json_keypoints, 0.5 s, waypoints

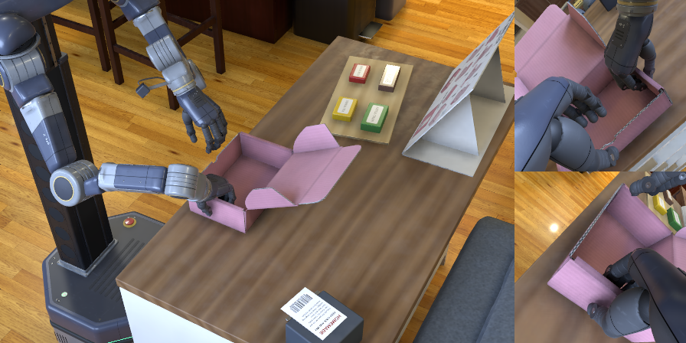R 531 -142 34, 0 3 -100, -3 100 3, 3, tips 17 38 123, 21 57 124, 5 56 123, -11 57 120, -27 55 109. L 453 -43 141, 0 1 -100, -97 24 0, 40, tips 15 -19 124, 21 -74 125, 5 -74 125, -12 -75 122, -27 -77 109. Base. Camera 1286 -1171 1320, -38 63 -68, 87 48 -4
{"right": {"points": [531.4, -146.6, 154.3, 531.8, -154.1, 34.0, 531.1, -130.9, 34.8], "thumb": [16.6, 38.4, 122.6], "index": [21.1, 56.6, 124.4], "middle": [4.6, 56.5, 122.8], "ring": [-11.3, 56.6, 119.7], "little": [-27.2, 55.4, 108.6]}, "left": {"points": [453.1, -43.8, 261.1, 424.1, -36.0, 141.1, 482.7, -50.2, 141.2], "thumb": [15.1, -19.1, 124.4], "index": [20.7, -74.4, 125.3], "middle": [4.6, -74.5, 125.1], "ring": [-12.4, -75.1, 121.9], "little": [-27.3, -76.6, 109.2]}, "base": [0.0, 0.0, 0.000]}

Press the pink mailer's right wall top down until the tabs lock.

{"right": {"points": [528.5, -146.6, 155.8, 529.2, -152.5, 35.5, 528.6, -132.5, 36.2], "thumb": [19.2, 71.7, 103.9], "index": [19.9, 37.9, 116.0], "middle": [4.8, 48.3, 118.6], "ring": [-12.0, 55.2, 119.4], "little": [-26.9, 54.2, 108.2]}, "left": {"points": [453.0, -43.1, 259.5, 423.8, -35.2, 139.5, 482.3, -49.5, 139.5], "thumb": [15.0, -19.1, 124.5], "middle": [4.6, -74.3, 125.1], "little": [-27.4, -76.7, 109.2]}}
